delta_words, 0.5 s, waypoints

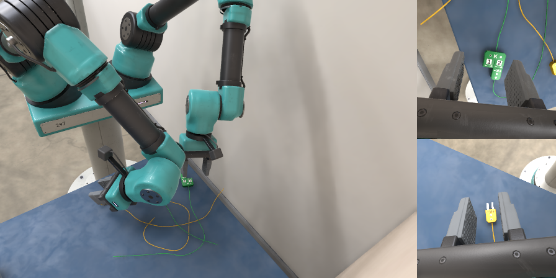R -200 612 407, -79 58 21, 27 1 96, 31. L 34 614 502, 0 92 -40, -96 -11 -24, 54. Camera 1486, 8 69 72, 99 -12 0

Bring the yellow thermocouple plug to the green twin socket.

R down 26 tipaway 1 tipleft 1 close 6 L right 0
